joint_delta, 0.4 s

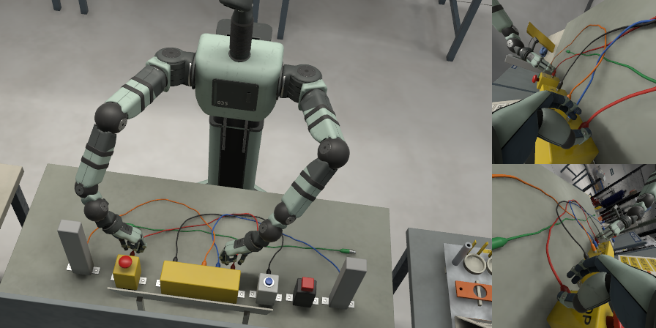R joints 103 24 -5 68 -46 -33 -97, 547 -261 63, 23 1 -97, -8 100 -1, 26, tips 14 20 104, 20 59 105, 5 59 105, -8 35 50. L joints 99 23 41 83 5 -17 -112, 546 62 64, 23 -1 -97, 1 100 -1, 26, tips 15 -19 105, 20 -58 105, 5 -58 105, -8 -35 50. Torso joints 825. Base. Camera 1415 80 1740, -60 -1 -80, -11 99 7

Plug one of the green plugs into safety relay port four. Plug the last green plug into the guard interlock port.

R644509435736548639502504t499497500i500501500m500502500r500499506 L589643490702545629554503t498501500i500498500m500498500r500501504 T501 B500500500
